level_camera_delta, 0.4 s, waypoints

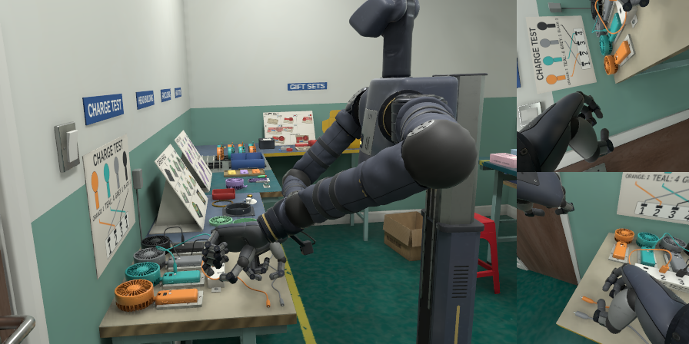R 4 477 942, 5 85 -53, -100 2 -7, 7, tips 18 31 107, 18 63 108, 7 44 74, -10 40 66, -21 39 60. L -101 372 752, -56 57 -59, 72 0 -69, 11, tips 18 -28 106, 18 -65 108, 7 -44 74, -10 -40 66, -21 -39 60. Base. Camera 521, -1 21 98, 100 3 0

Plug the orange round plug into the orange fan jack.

R501540466501506487499t500500500i500500500m500500500r500500499l501500500 L500500500500500500499t500500500i500500500m500500500l500500499 B500500500
